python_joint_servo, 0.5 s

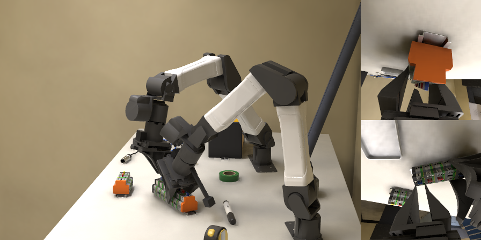R joints 39 40 61 68 92 12, 408 -18 75, 18 10 -98, -45 89 1, 20. L joints 33 8 126 10 72 -26, 367 63 21, 31 -56 -77, 89 45 3, 47. Camera 434 1643 630, -5 -97 -24, -100 5 -1
right.servo_j([0.673, 0.690, 1.063, 1.180, 1.602, 0.202])
right.gripper.move(0.020)
left.servo_j([0.569, 0.142, 2.196, 0.173, 1.260, -0.447])
left.gripper.move(0.047)

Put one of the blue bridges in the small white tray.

right.servo_j([0.669, 0.677, 1.143, 1.118, 1.598, 0.191])
left.servo_j([0.569, 0.142, 2.195, 0.174, 1.259, -0.447])
left.gripper.move(0.037)
